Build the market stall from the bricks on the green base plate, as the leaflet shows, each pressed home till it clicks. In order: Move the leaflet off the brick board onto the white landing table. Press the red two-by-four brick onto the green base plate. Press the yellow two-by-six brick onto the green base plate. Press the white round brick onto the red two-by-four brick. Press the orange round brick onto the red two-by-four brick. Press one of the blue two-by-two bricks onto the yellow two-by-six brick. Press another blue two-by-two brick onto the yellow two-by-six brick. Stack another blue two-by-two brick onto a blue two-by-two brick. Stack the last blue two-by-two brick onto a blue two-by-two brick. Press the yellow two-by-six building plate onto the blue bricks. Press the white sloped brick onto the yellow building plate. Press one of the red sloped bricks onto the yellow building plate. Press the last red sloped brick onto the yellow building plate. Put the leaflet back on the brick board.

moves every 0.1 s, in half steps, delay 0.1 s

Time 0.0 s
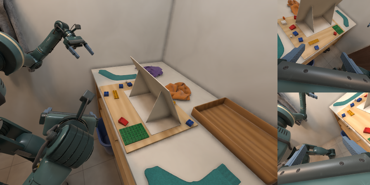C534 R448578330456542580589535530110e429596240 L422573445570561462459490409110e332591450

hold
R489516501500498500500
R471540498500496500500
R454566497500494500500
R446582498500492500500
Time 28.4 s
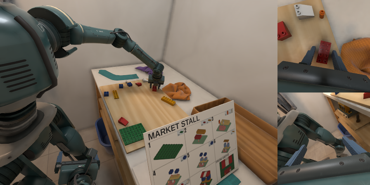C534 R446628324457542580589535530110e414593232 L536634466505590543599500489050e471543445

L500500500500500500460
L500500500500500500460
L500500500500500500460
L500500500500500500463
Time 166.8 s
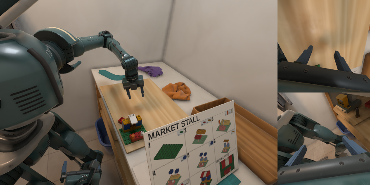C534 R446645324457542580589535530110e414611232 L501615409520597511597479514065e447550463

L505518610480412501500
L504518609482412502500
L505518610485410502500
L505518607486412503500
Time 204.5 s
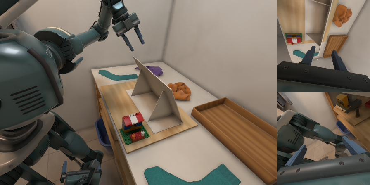C534 R446645324457542580589535530110e414611232 L499544409554584498579451537050e440541465

done
